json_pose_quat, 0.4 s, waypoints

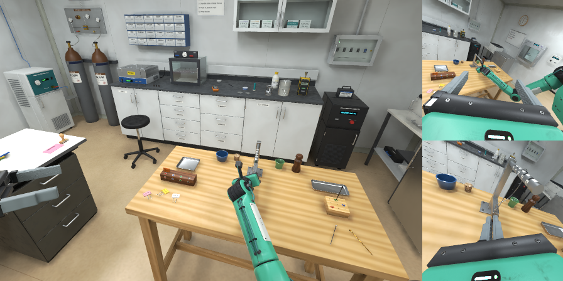R 703 -574 82, 57 -75 -33, -56 -65 51, 4. L 572 81 424, 5 -99 -11, -98 -8 20, 110. Camera 134 -43 704, 76 -42 -50, -49 -87 0
{"right": {"position": [0.703, -0.574, 0.082], "rotation": [0.391, 0.803, -0.142, 0.427], "gripper": 0.004}, "left": {"position": [0.572, 0.081, 0.424], "rotation": [0.504, 0.590, -0.457, 0.436], "gripper": 0.110}}

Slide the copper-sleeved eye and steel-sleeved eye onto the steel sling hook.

{"right": {"position": [0.709, -0.582, 0.079], "rotation": [0.388, 0.802, -0.143, 0.431], "gripper": 0.000}}
